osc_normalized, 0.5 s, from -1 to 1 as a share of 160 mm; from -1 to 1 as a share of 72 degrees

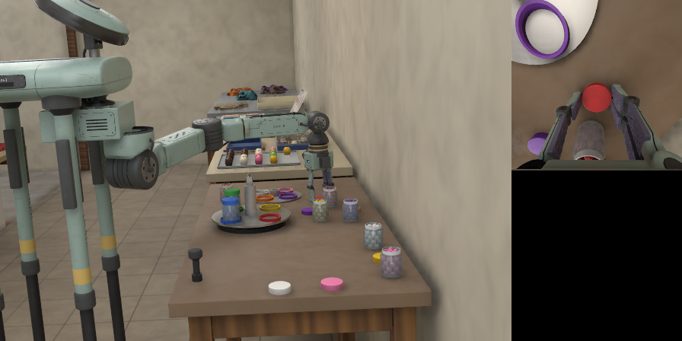R 757 396 21, 0 0 -100, 87 49 0, 48. Base. Camera 599 -1694 539, -2 98 -20, 100 1 -5

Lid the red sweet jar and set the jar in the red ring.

[0.000, 0.000, 0.051, 0.000, 0.000, 0.000, 0.37, 0.000, 0.000, 0.000]
